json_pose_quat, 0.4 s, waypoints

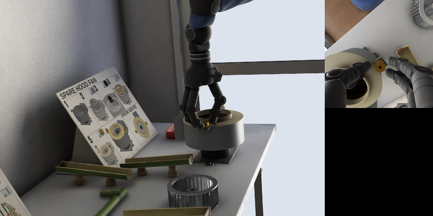R 706 -172 953, 0 0 -100, 50 86 0, 32, tips 0 -28 176, 15 27 178, -15 26 178. Base. Camera 38 1237 1412, 48 -84 -26, -87 -48 -9
{"arm": {"position": [0.706, -0.172, 0.953], "rotation": [0.000, 0.260, 0.966, -0.002], "gripper": 0.032, "thumb": [0.000, -0.028, 0.176], "index": [0.015, 0.027, 0.178], "middle": [-0.015, 0.026, 0.178]}, "base": [0.000, 0.000, 0.000]}

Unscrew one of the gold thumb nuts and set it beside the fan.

{"arm": {"position": [0.705, -0.169, 0.953], "rotation": [0.003, 0.594, 0.805, -0.002], "gripper": 0.016, "thumb": [0.000, -0.018, 0.176], "index": [0.015, 0.017, 0.178], "middle": [-0.015, 0.021, 0.178]}}
